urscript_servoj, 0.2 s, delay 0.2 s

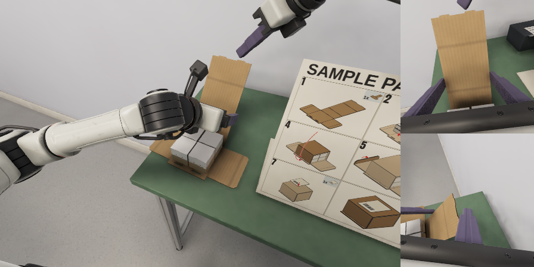R joints 107 13 -96 55 -67 58 -12, 672 33 211, 38 52 -77, 80 -59 -1, 0. L joints 56 36 -63 121 -158 79 58, 566 81 80, 79 -20 -58, -25 -97 0, 111. Torso joints 256. Base. Head 14 46. Camera 148 19 426, 67 17 -72, 24 -97 0
servoj([1.8645, 0.2192, -1.6806, 0.9672, -1.1628, 1.0159, -0.2152]) # right
rq_move(255) # right
servoj([0.9813, 0.6235, -1.0960, 2.1178, -2.7520, 1.3760, 1.0152]) # left
rq_move(34) # left
set_torso([0.256])
set_base([0.000, 0.000, 0.0000])
set_head([0.2428, 0.8038])

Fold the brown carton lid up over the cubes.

servoj([1.8010, 0.1326, -1.6870, 0.8590, -1.1777, 0.9731, -0.2512]) # right
servoj([0.9832, 0.6243, -1.0977, 2.1201, -2.7506, 1.3776, 1.0102]) # left
rq_move(48) # left
set_base([0.000, 0.000, 0.0001])
